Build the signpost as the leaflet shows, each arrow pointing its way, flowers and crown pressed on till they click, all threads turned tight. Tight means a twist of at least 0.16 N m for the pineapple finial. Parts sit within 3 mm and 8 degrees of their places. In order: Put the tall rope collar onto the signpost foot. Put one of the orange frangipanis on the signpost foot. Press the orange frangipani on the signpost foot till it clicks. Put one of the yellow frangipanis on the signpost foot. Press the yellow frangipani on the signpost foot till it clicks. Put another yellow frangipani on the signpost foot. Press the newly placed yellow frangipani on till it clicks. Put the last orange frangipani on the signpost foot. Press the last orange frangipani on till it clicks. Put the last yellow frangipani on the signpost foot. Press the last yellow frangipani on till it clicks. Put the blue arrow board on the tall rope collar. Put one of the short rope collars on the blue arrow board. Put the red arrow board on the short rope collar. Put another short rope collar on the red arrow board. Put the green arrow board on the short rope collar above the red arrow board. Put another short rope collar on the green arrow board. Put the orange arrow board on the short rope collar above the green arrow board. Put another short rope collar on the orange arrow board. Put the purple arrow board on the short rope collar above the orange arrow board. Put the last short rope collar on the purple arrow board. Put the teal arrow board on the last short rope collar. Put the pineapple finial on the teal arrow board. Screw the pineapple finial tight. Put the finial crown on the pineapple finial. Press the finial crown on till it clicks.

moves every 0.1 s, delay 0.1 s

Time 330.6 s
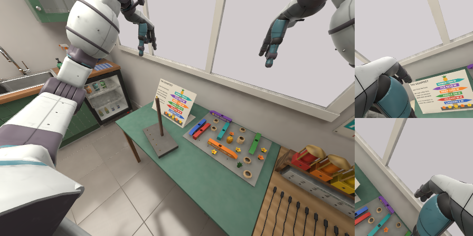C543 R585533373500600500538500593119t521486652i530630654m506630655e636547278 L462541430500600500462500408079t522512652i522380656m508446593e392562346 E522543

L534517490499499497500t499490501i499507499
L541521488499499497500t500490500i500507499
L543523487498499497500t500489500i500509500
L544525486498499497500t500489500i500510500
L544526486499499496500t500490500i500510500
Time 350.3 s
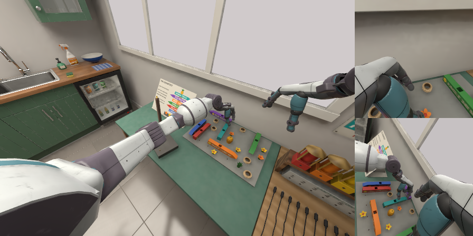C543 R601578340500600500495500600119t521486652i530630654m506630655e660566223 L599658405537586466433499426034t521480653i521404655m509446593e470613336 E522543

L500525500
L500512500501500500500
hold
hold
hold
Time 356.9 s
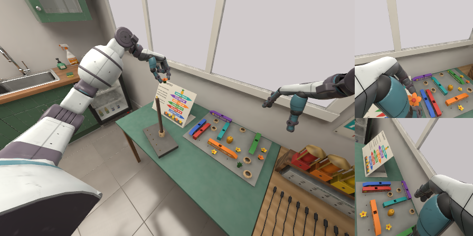C543 R601579340500600500495500600119t521486652i530630654m506630655e660566223 L475573410535587464428500430019t521469653i523416654m509444579e380583333 E522543

L447507505
L447512504
L450520504
L454526504500501501500
L460535504e482501482
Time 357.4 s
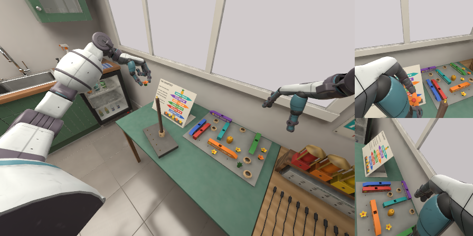C543 R601579340500600500495500600119t521486652i530630654m506630655e660566223 L450580413535587464428501430019t521469653i523416654m509444579e369582324 E522543

L467541503e485504483
L475547503499501500500e490509485
L482550502
L489553501
L494553501
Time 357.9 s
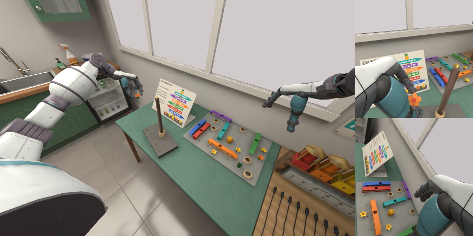C543 R601578340500600500495500600119t521486652i530630654m506630655e660566223 L435604413535586463427500432019t521469653i523416654m509444579e362585315 E522543

L497554500
L499554500501501501500
L500555500
L501555500
L500555500
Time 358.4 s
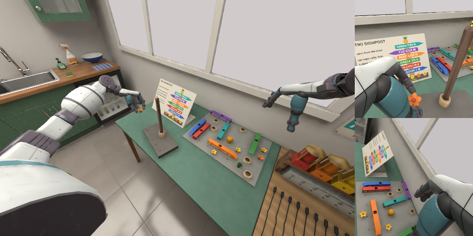C543 R601578340500600500495500600119t521486652i530630654m506630655e660566223 L434637414534586463426500432019t521469653i523416654m509444579e365599310 E522543

L500554500e510517497
L500551500
L500546501
L501537500500501501500
L500524500
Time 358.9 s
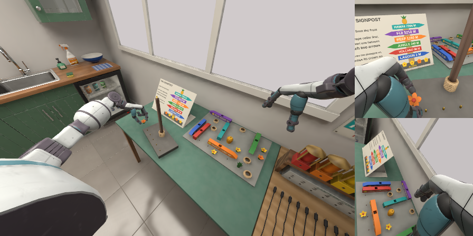C543 R601579340500600500495500600119t521486652i530630654m506630655e660566223 L434661414534586463426500433019t521469653i523416654m509444579e371607309 E522543

L499510500
hold
hold
L500500500
L501501500
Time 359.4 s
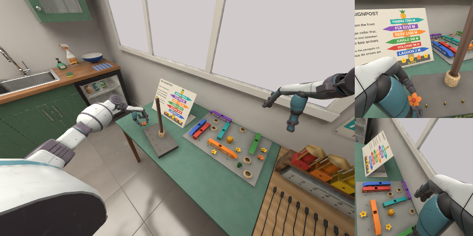C543 R601578340500600500495500600119t521486652i530630654m506630655e660566223 L434665414533587463426500433019t521469653i523416654m509444579e373609310 E522543

L505502495
L509503490
L512504485500500501500
L512505484
L509508489499500501500
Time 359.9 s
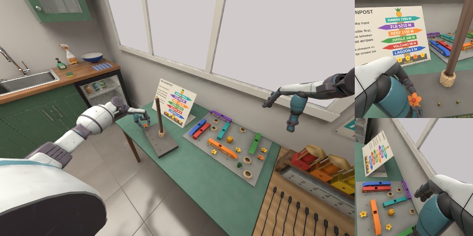C543 R601578340500600500495500600119t521486652i530630654m506630655e660566223 L438667409532587463426499433019t521469653i523416654m509444579e371610307 E522543

L504510496
L502510499
L500509500
L500505500
hold
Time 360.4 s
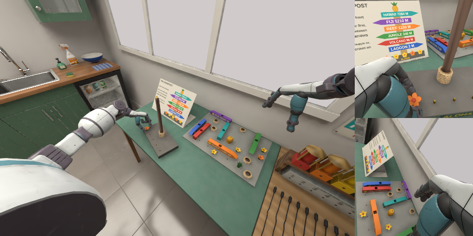C543 R601579340500600500495500600119t521486652i530630654m506630655e660566223 L439672407532587462426498433019t521469653i523416654m509444579e371612305 E522543

hold
hold
L500501500t501489498i502510498
L500502500t500496499i500503499
L500502500t500501500i500499500
L500502500
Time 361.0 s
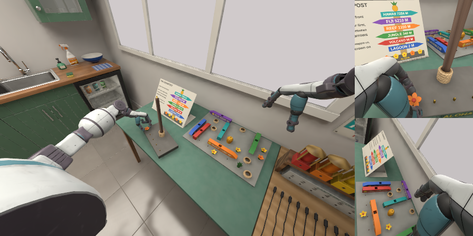C543 R601579340500600500495500600119t521486652i530630654m506630655e660566223 L440672407532587462426498433020t521469653i523415654m509444579e372612305 E522543

L500500500t500501500
L500499500t500501500i500499500
L500498500t500503500i499497500
L500497500t500507500i499493500m500501504
L500492500m500500507
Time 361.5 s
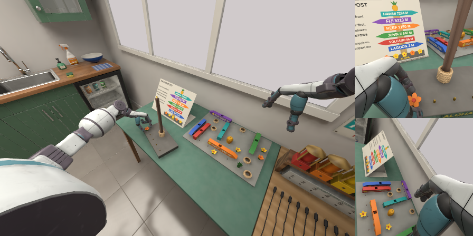C543 R601578340500600500495500600119t521486652i530630654m506630655e660566223 L440672407532587462426498433023t521472653i522413655m509444579e372612305 E522543

L499488499t500504500m500500507
L494488495m500500508
L489492491m500500506
L486497488m500501505e484491488
L486502487m500501503
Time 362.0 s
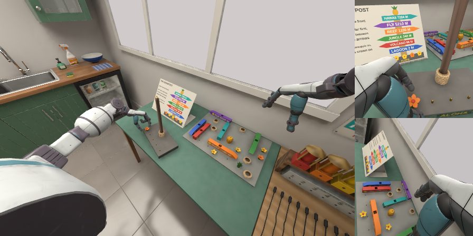C543 R601579340500600500495500600119t521486652i530630654m506630655e660566223 L436667404531587462426498433032t521478653i522407655m509445590e366609301 E522543

L490507491m500500502
L496512496
L500514499
L500516499
hold
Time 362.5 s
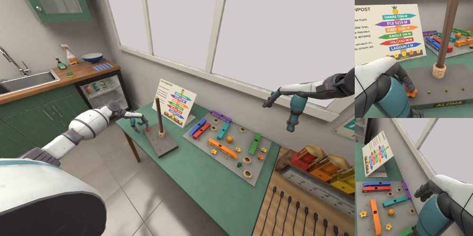C543 R601579341500600500495500600119t521486652i530630654m506630655e660566223 L433670402533587463426500433031t521478653i523408654m509445593e365609300 E522543

L500514498498500502500i498498501
L500514498i497497501
hold
L500513498t500501500i496495501
L500507498i495494501
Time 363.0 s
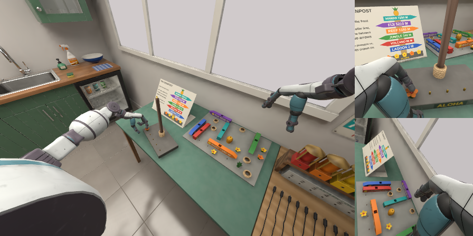C543 R601579341500600500495500600119t521486652i530630654m506630655e660566224 L433670402534587465426502432030t521478653i523409654m509445593e365610300 E522543

L500501498i495493501
L499494501
L499486502i497495500
L502478498499498501500i499499499
L507477489500495501500i500503499
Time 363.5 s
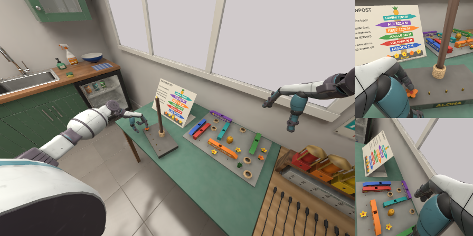C543 R601578340500600500495500600119t521486652i530630654m506630655e660566223 L432667401532587463426499433035t521478653i521402656m509445593e363607298 E522543

L514485476500492500500
L522493466500489500500i500502500
L527498460500487500500
L529498457500486499500i500501500
L531499456500486499500
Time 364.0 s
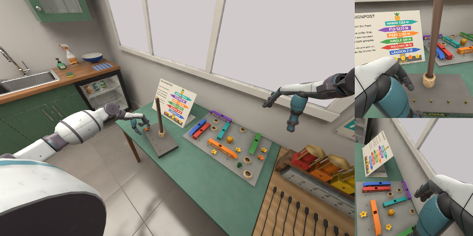C543 R601578340500600500495500600119t521486652i530630654m506630655e660566223 L442660388537588469439498421034t521479653i521405655m509445593e351600287 E522543

L532499456500486499500
L534500458500485499500
L537500461500485499500
L541501465499485499500e516544469
L543502470500484499500e530562466
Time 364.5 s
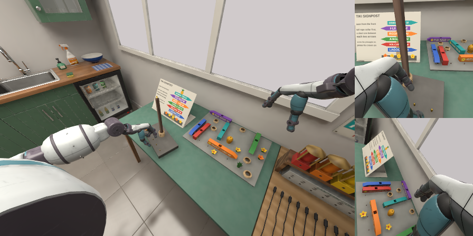C543 R601578340500600500495500600119t521486652i530630654m506630655e660566223 L462659364545587482465499406033t521479653i521405655m509445593e346604268 E522543

L546503476500484499500e542568469
L548505481500484500500
L551504487501485500500
L552506490500485501500
L552507495500485501500
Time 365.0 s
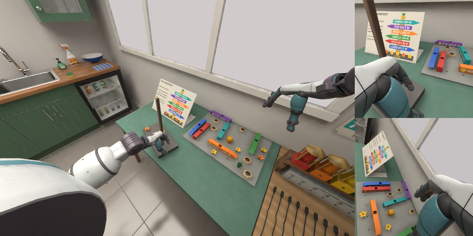C543 R601578340500600500495500600119t521486652i530630654m506630655e660566223 L486660354550586495492499400033t521479653i521405655m509445593e368633257 E522543

L553507498500486501500
L554508499500486500500
L554508500501486500500e575532494
L553508499501486501500e574525494
L554508499500486501500e565517504
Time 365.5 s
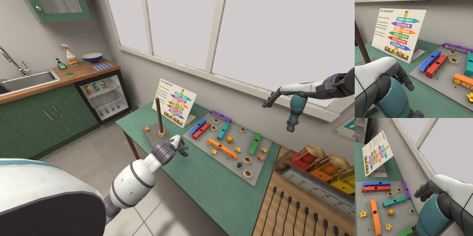C543 R601578340500600500495500600119t521486652i530630654m506630655e660566223 L514663353550586509519499402033t521479653i521405655m509445593e408656251 E522543

L555507499500486501500e549507523
L553508499500487501500e537501537
L550507500500487501500e533497543
L545506500500488501500e531494545
L534504500500491500500e524494536
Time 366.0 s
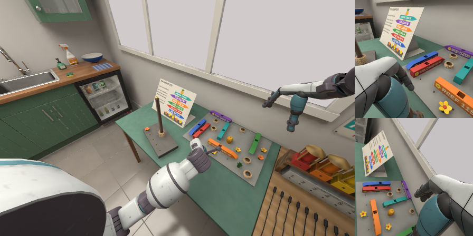C543 R601579340500600500495500600119t521486652i530630654m506630655e660566223 L543666352545586522545500410033t521479653i521405655m509445593e435660263 E522543

L522504499499495500500e519497518
L511501499499498500500
hold
L499501500
hold
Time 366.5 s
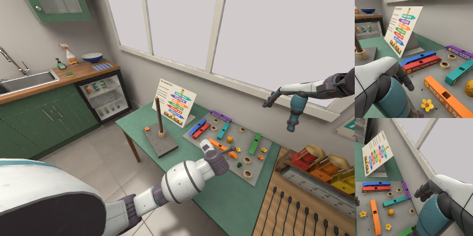C543 R601578340500600500495500600119t521486652i530630654m506630655e660566223 L553667352542587527553500415033t521479653i521405655m509445593e444659273 E522543

hold
hold
L506504503
L512508508
L517514511
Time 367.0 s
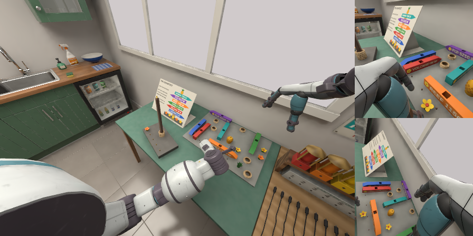C543 R601578340500600500495500600119t521486652i530630654m506630655e660566223 L554668353542587526553500415033t521479653i521405655m509445593e444659273 E522543

L519518512e510495516
L514519509e500493523
L507517506e497495515
L502510502
hold
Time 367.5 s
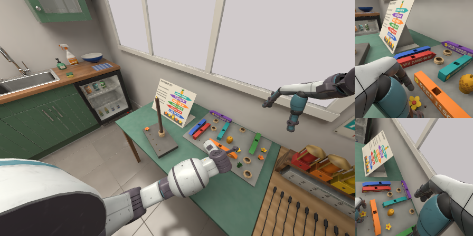C543 R601579340500600500495500600119t521486652i530630654m506630655e660566223 L562677358542587526553500415033t521479653i521405655m509445593e448657279 E522543

hold
L500501500
Lt500498500i500502500
L499501500t501495500i501505500
L499501500i501506500
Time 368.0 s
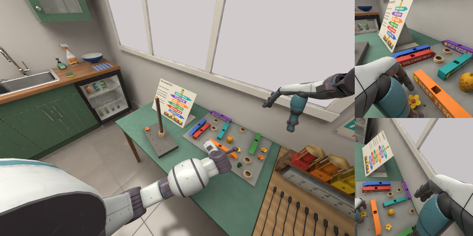C543 R601579340500600500495500600119t521486652i530630654m506630655e660566223 L562678358542587526553500415033t521479653i521405655m509445593e448657280 E522543

L500502500t500496500i501506500
L500503499t500496500i501506500
L500503499t500496500i501505500
Lt500496500i500505500
L500501500t500496500i500505500
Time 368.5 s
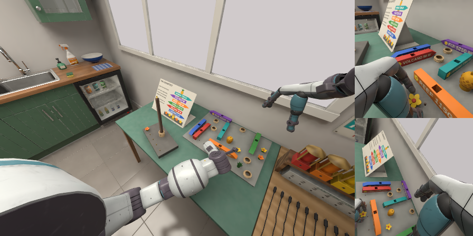C543 R601579340500600500495500600119t521486652i530630654m506630655e660566223 L562679358542587526553500415021t522472653i523415655m509445593e448657279 E522543

Lt500497499i500504499
Lt500492498i501508498m500500497
Lt501487497i502513496m500501496
L500499500t501486497i502513497
L500494500t501486497i502514497m500500496
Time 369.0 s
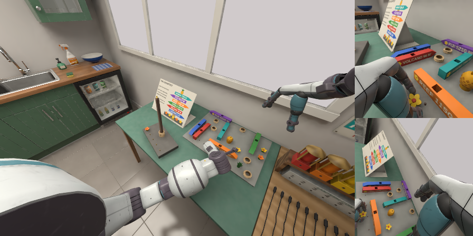C543 R601579340500600500495500600119t521486652i530630654m506630655e660566223 L562679358542587526553500415019t522470653i523417654m509446590e448657279 E522543

L500488500m500500496
L499479499m500500496e502498505
L498472496m500500496e502498506
L496470490e501499503
L493475485m500500496e499501498
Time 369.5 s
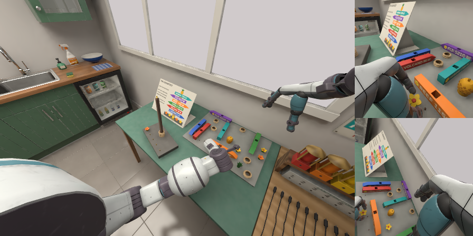C543 R601578340500600500495500600119t521486652i530630654m506630655e660566223 L561670357543586526553500415018t522470653i523417655m509446584e448656281 E522543

L493482486e498501497
L495489490m500499497
L498495495
hold
hold
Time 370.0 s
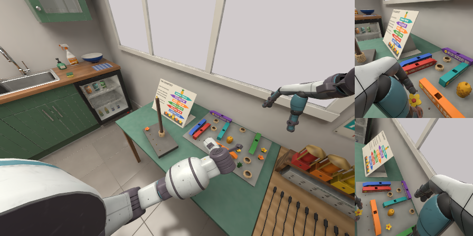C543 R601578340500600500495500600119t521486652i530630654m506630655e660566223 L558662351543587526553500415019t522470653i523417655m509445580e447657280 E522543

hold
hold
Le493494517
Le487487534
Le485483539
